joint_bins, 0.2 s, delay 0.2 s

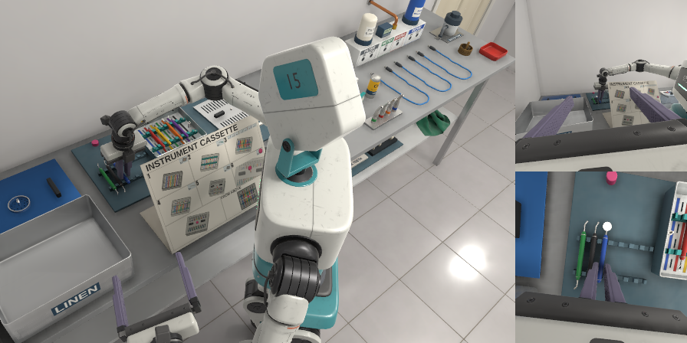R joints 94 32 -107 72 -92 76 87, 595 -250 903, 12 -12 -99, -72 -70 0, 14. L joints 8 34 44 123 -61 91 -18, 362 262 1197, 42 -90 -7, -88 -43 22, 128. Torso joints 386. Base. Camera 180 764 2093, -2 -68 -73, -99 -9 11

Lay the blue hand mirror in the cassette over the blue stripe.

127 128 128 128 128 127 128 16 128 128 128 128 128 128 128 255 128 128 128 128
